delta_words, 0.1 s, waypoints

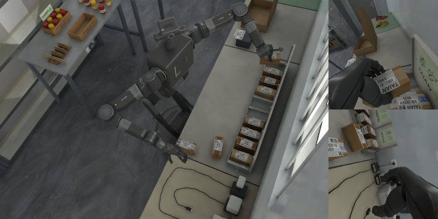R -128 1694 640, 19 82 -54, 98 -20 5, 69, tips 15 5 124, 21 89 125, 4 89 125, -12 90 121, -27 91 109. L 537 1684 1367, 31 95 -1, -20 5 -98, 52, tips 15 -12 124, 21 -79 125, 4 -79 125, -12 -78 122, -27 -89 109. Base. Camera 1888, -11 86 51, 99 12 0

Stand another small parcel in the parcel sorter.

R away 1 tipaway 0 open 1t500500500i500500500m500498500r500500500l499500500 L right 46 down 16 away 37 cw 12 close 15t501486499i500506499m500504499r499502500l500499499 B500499500
